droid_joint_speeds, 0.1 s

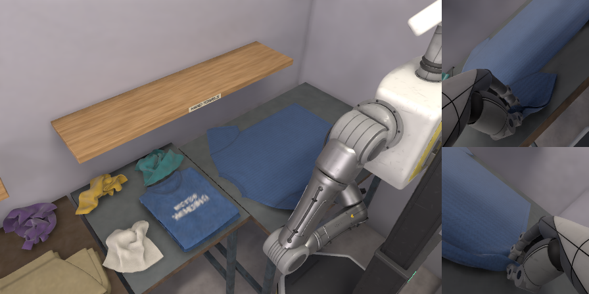R joints -32 37 -12 105 5 -19 29, 347 -456 14, 19 0 -98, 98 0 19, 2, tips 18 46 131, 24 63 133, 7 66 134, -11 65 131. L joints 3 31 -95 117 -37 -83 87, 209 39 40, 0 0 -100, -98 21 0, 0, tips 19 -53 130, 24 -67 136, 6 -63 134, -12 -59 131. Torso joints 895. Base. Camera -202 887 1139, 57 -47 -67, -63 -77 0

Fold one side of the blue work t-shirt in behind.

[-0.02, -0.14, 0.07, -0.10, -0.07, 0.24, -0.07, 1.00, 0.009, 0.036, -0.018, -0.003, -0.027, -0.012, -0.005, -0.019, -0.006, 0.000, -0.014, 0.000, 0.00, 0.00, 0.00, 0.00, 0.00, 0.00, 0.00, 1.00, 0.000, 0.000, 0.000, 0.000, 0.000, 0.000, 0.000, 0.000, 0.000, 0.000, 0.000, 0.000, 0.000, 0.000, 0.000, 0.00]
